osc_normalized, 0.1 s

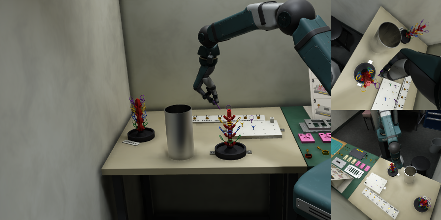R 626 4 203, -41 -32 -86, 75 43 -51, 0, tips 15 41 125, 17 51 126, 7 44 67. Base. Camera -373 868 653, 79 -51 -34, -57 -82 -8

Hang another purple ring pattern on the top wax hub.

[-0.030, 0.005, -0.027, 0.001, 0.019, 0.030, 1.00, 0.000, 0.000, 0.000, 0.000, 0.000, 0.000, 0.000, 0.000, 0.000, 0.000, 0.000, 0.000]
